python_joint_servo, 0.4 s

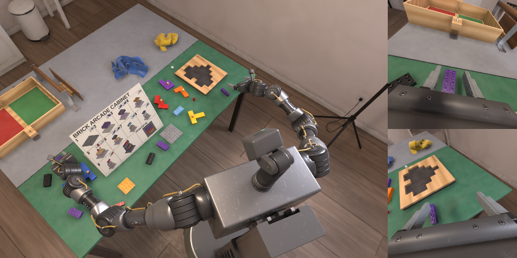R joints 42 36 -34 84 -34 -40 -114, 743 -320 80, 81 12 -57, 14 -99 0, 110. L joints 19 48 12 64 -27 -31 -133, 610 758 55, 75 40 -53, 47 -88 0, 52. Torso joints 661. Base. Camera -110 324 1297, 45 -20 -87, -35 -94 3
right.servo_j([0.734, 0.631, -0.597, 1.463, -0.595, -0.706, -1.996])
right.gripper.move(0.110)
left.servo_j([0.324, 0.835, 0.212, 1.124, -0.472, -0.537, -2.327])
left.gripper.move(0.052)
torso.move(0.661)
base.move(0.000, 0.000, 0.000)

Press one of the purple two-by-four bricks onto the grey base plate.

right.servo_j([0.734, 0.630, -0.598, 1.464, -0.593, -0.706, -1.996])
left.servo_j([0.324, 0.831, 0.202, 1.119, -0.454, -0.537, -2.333])
